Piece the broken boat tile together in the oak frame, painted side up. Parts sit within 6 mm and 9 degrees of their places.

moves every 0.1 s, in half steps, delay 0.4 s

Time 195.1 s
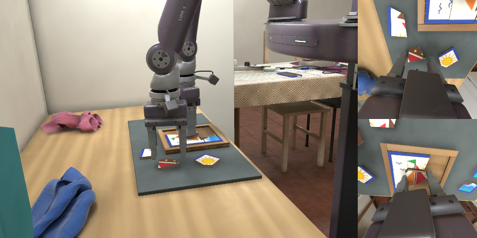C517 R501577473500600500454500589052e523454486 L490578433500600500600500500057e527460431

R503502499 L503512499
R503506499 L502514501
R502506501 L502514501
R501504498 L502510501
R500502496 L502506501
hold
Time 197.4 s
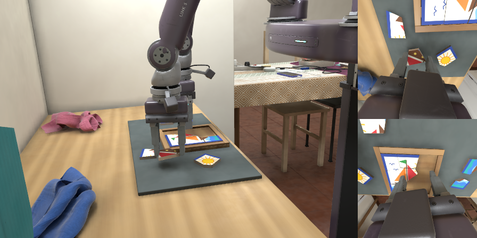C517 R497573482500600499462500593063e521450493 L492575436500600500600500490049e528457433

R472506584502520501500 L543502602500574500500
R473512582502518501500 L541508598500572500500
R476514571502516501500 L533514586501562498500
R481514557502514501500 L527516567503550499500
R488510534502508501500 L518512540503532499500
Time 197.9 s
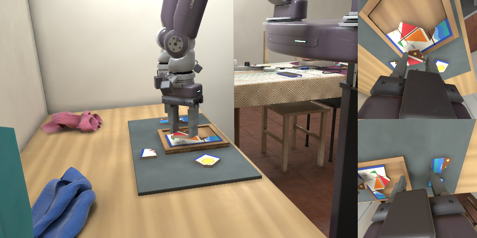C517 R490572505500600499480501598063e516450510 L502572461500600499575500434049e534453450

R495506515502504501500 L510508521502516501500
R500502504 L505504507
L504500502500502500500
hold
hold
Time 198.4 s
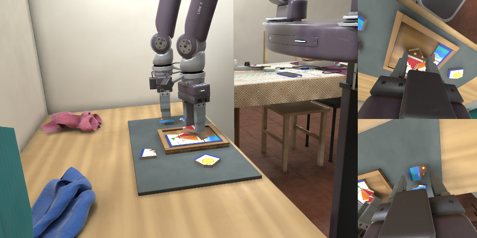C517 R485576518500600500490500599063e513454519 L508576477500600500544500410049e537457461

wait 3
L503498499
hold
R501498498 L504498497
hold
R502496496
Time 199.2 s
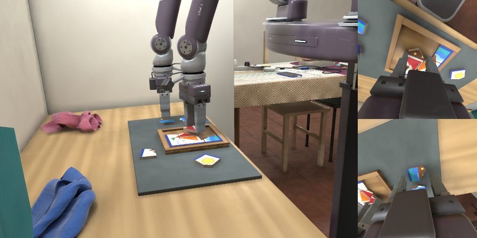C517 R485576518500600500490500599063e513454519 L508576477500600500543500410049e537457461

hold
R503498499
L503500499
R501504498 L503502499
R500510496 L501504498
R502508496 L501504498
hold
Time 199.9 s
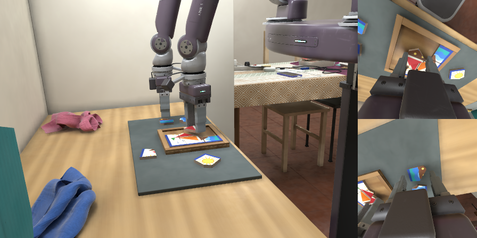C517 R485576518500600500490500599063e513454519 L508576477500600500543500410049e537457461

hold
hold
hold
R503504499
R502510501 L503500499
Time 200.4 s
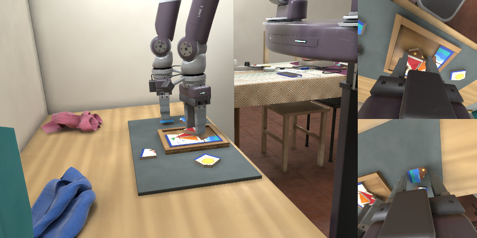C517 R485578518500600500490500599063e512456518 L508577477500600500543500410049e537458461

R500514500 L503504499
R500514500500500500500 L503508499
R503510499 L499506497502502501500
R503504499 L497502496
L499498497500500500500
L501498498
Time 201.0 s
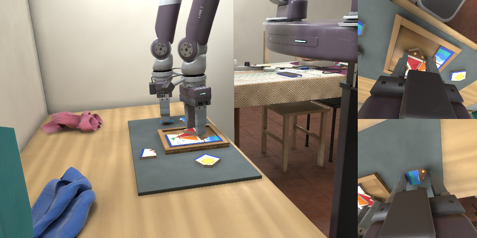C517 R485581518500600500490500599063e511459518 L508578477500600499543500410049e537459462

hold
R501500498
R501500498500500500487 L501498498500500500507
hold
L503498499
hold
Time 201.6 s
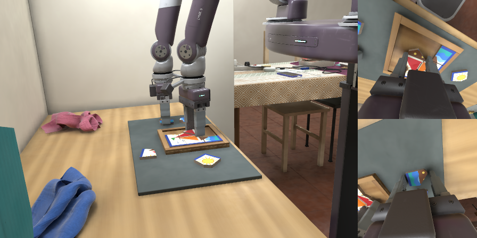C517 R485582518500600500490500599063e511459519 L508579477500600500543500410049e536459461

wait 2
R503478499 L501490498
R504460496500498500500 L502482496500498500500
R512456486500486500500 L504474487502484501500
R523464471500470500500 L508472470500464500507
R539474448500446500500 L510476449500434500500
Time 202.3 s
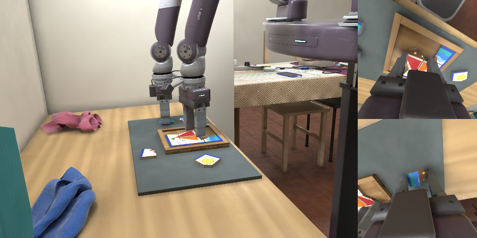C517 R485582518500600500490500599053e511460519 L508579477500600500543500410056e536459461

R552484426500424500500 L512484430500410500500
R560490416500414500500 L513490419500398500500
R560492416500412500500 L516494419500396500500
R561496417500410500500 L515496420498396499500
R563500417500410500500 L515500420498394499500
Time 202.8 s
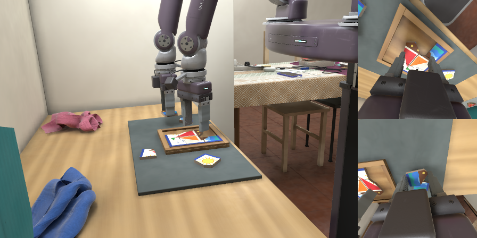C517 R491573510500600500461500592053e516450511 L509573469500600500572500430063e537452455

R561506417500412500500e519500462 L512506421498396499500e483498449
R560512418500414500500 L513512424500398500500
R551516429500426500500 L512514435500414500500
R543516445501442498500 L511514447500432500500
R528510467500464500500 L507510468498456499500
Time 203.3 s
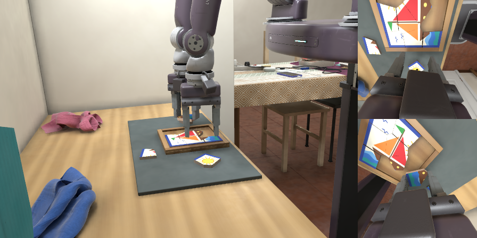C517 R506572488500600500406500535053e524447494 L512572448500600500598500519063e534449441

R513506482498480499500 L504506484498478499500
R505502494498492499500 L503502495500492500500
hold
hold
hold
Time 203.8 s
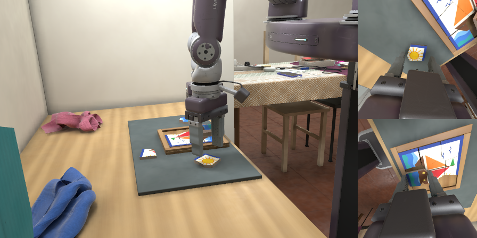C517 R516575474500600501401500485053e529450483 L514576435500600500569500572063e532451433

hold
hold
hold
hold
hold
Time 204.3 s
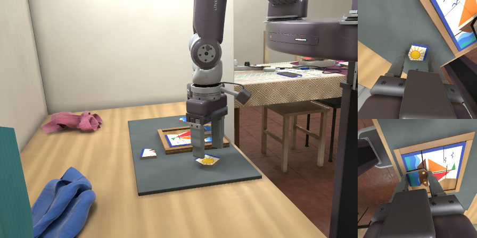C517 R516576473500600500402500481053e529450482 L514576434500600501567499574063e532451432

R502500501 L501498503
hold
L499500502
hold
R502498501 L502498501
L502498501
R503502504500498500500 L502504501
R502504505 L502512501
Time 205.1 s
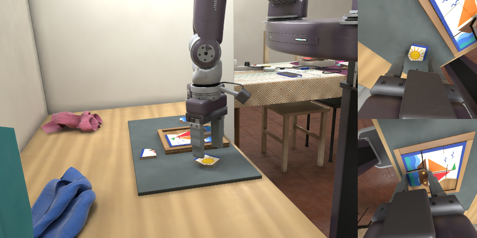C517 R516576473500600500402500481053e529451482 L514576434500600500567499574063e532451432

R501504503
L500502500
hold
hold
hold
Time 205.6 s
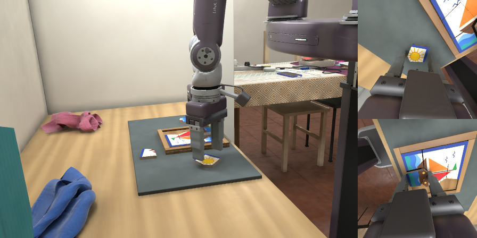C517 R516577474501600500402501480053e529451483 L514578434500600501567499574063e531453432

R502500501 L502504501
R500502500 L502512501
R500506500 L502514501
R502508501 L502512501
L502510501
R503500499 L502506501
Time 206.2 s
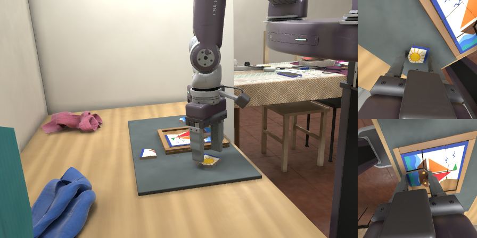C517 R516577474501600500402501481053e529452482 L513579434500600501567499574063e531453432

hold
hold
R502500501499500502507 L502498501499500502488
hold
hold
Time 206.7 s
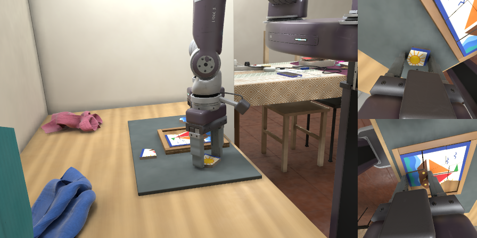C517 R516579474501600500402501481053e528453482 L514582434500600501567499574063e530456432

R500498500
hold
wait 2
R502490501 L502480501
R501480503 L501462503500498500500
R498474517500502500500 L496458513500492500500
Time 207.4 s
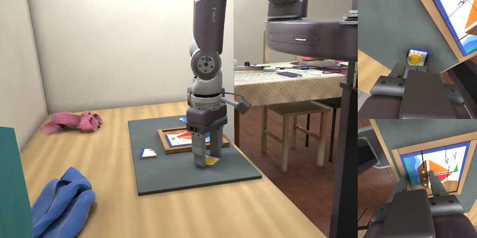C517 R516579474500600500402500481060e528453482 L514582434500600500567500574053e530456433

R490472538500504500493 L489466530500484500500
R480478568501508498500 L476476557499470497500
R470484592500510500500 L465484581501458498500
R466490604500512500500 L461490592500452500500
R467496607502512501500 L461492592500450500500
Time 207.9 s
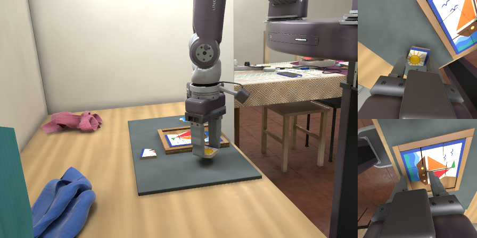C517 R515574477500600500402500482053e528449486 L512574437499600500562500578053e533450435

R469502607502512501500 L461496592502450501500
R471508604502512501500 L462500590502452501500
R473514587502510501500 L462506590502452501500
R479516570502508501500 L463512589502452501500
R487514545502506501500 L469514576502458501500
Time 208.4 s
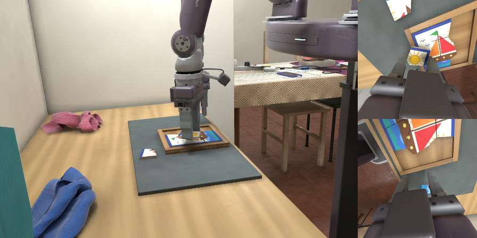C517 R507572503500600499400500492053e521446506 L502572460500600499525501597053e533452449

R493508523 L476514557502468501500
R498502508 L485510535502480501500
L494506517502490501500
R503498499500500500500 L499502506502496501500
L498500504
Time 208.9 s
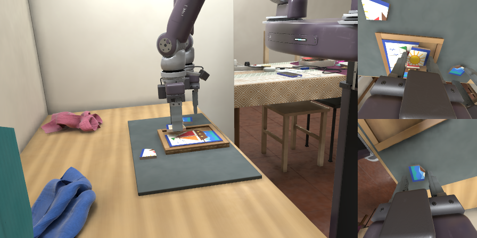C517 R502576518500600500400500498053e517450519 L494575481501600499486501599053e532463461

hold
hold
hold
hold
hold
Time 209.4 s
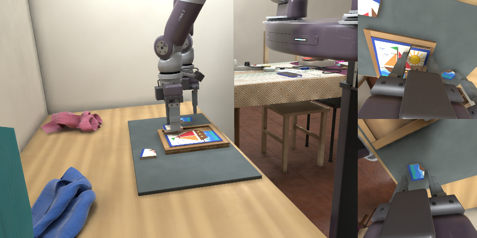C517 R502576519500600500400500498053e517450519 L492576483500600500481500598053e532465462

hold
hold
R502498496 L502498496
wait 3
R502504496 L504500497
R503510495500502500500 L504502496
hold
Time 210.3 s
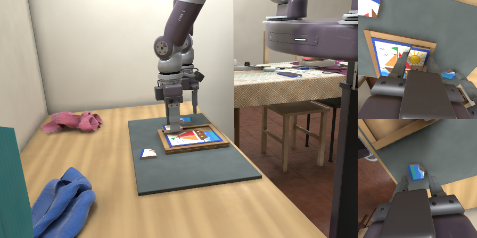C517 R502576519500600500400500498053e517450519 L492576483500600500481500598053e532465462

L501500498
hold
L503498499
hold
hold
hold
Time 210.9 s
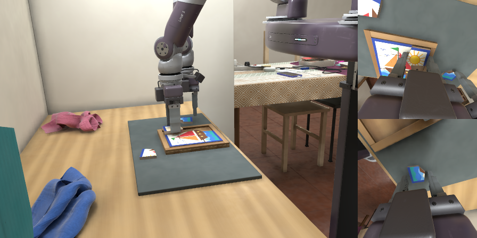C517 R502578518500600500400500499053e517452518 L492577483500600500481500598053e532466462

R502506501 L503500499
R502512501 L502502501
R502514501 L502506501
R503514499 L503508499
R503510499 L503506499
R503506499
L500498500
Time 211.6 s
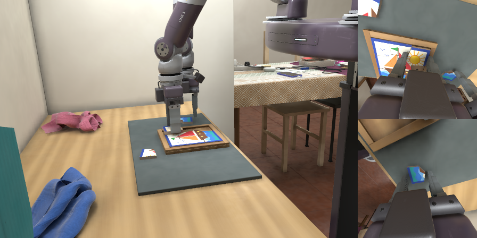C517 R502579518500600500400500499053e516454519 L492578483500600500481500598053e532466462

hold
hold
R501498498500498500488 L501498498500500500507
hold
hold
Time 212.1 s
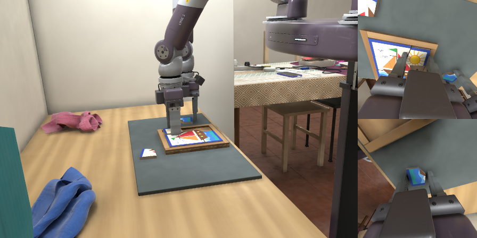C517 R502582518500600500400500499053e515456519 L492579483500600500481500598053e532467462

hold
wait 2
R503478499 L503490499
R504460496 L502480496
R509458482500498500500 L498474486502504501500
R517466466500494500500 L490472471500510500503
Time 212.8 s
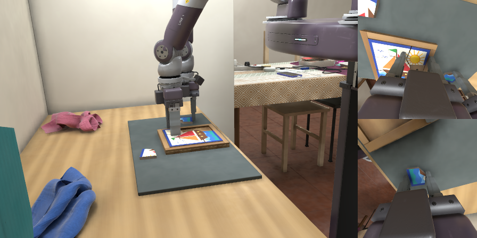C517 R502582518500600500400500498043e515456519 L492579483500600500481500598060e531468462

R526474439500490500500 L477476448500518500500
R535484417500486500500 L468484430500524500500
R540494406500484500500 L463490421500526500500
R542500407500484500500 L461494421499526502500
R535508419500488500500 L460500422499526502500
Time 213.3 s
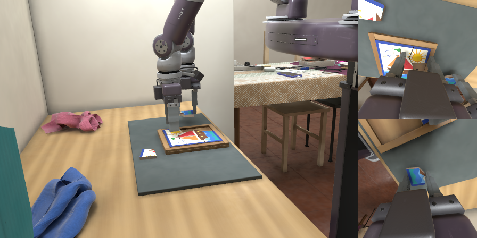C517 R504574514500600500400500496043e519447513 L490574479500600500486500599063e531463458

R527516435500490500500e520518445 L464508424500526500500
R516516459e518520469 L469514436500522500500e489518472
R509508478500496500500e510510489 L476514450499518502500e486524471
R504502491 L485510468497512501500
L495508484
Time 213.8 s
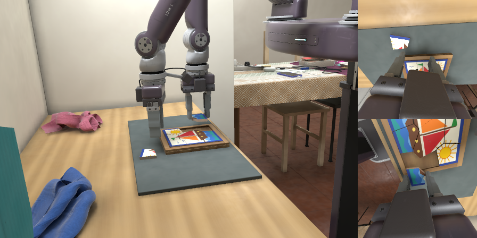C517 R513574492500600500401500483043e524448495 L480573459500600500510499599063e525465445

L498502495499502502500
L501500498
hold
hold
hold
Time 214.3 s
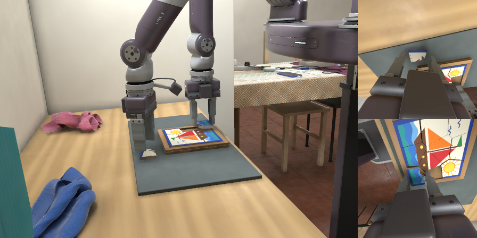C517 R515576487500600500402500480043e525450492 L475576449501600500522500598063e523469441

hold
hold
L502498501
hold
hold
L502498501
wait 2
R503502499 L503504499
R502506501 L503510499
hold
L502502501
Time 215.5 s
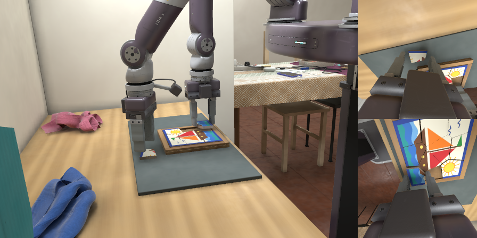C517 R515576487500600500402500481043e525450492 L475576449500600500522500598063e523469441

hold
hold
hold
R503500499 L503504499
R503502499 L503512499
R502504501 L503516499
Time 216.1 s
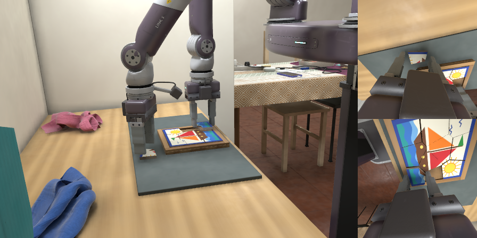C517 R515577487500600500402500481043e525451492 L475578449500600500522500598063e523471441

R502506501 L502514501
R503506499 L502510501
R503502499
L501500498
R502498501500500500507 L501500498500500500487
